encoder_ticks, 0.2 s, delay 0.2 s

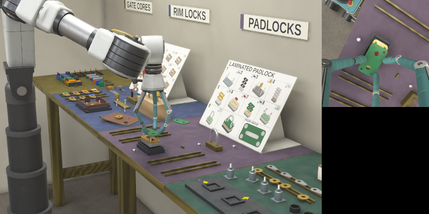R joints 58 52 -83 128 64 -88 68, 431 -174 78, 0 0 -100, 99 11 0, 40, tips 0 -30 198, 20 14 198, -21 14 198. Torso joints 496. Base. Camera -130 -1791 628, 33 91 -26, 94 -34 -1
2711,2642,1106,3501,2771,1051,2825,40,0,-30,198,20,14,198,-21,14,198,496,0,0,2048

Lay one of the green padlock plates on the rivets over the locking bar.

2703,2630,1102,3488,2764,1056,2831,26,0,-26,198,19,11,198,-20,11,197,496,0,0,2048
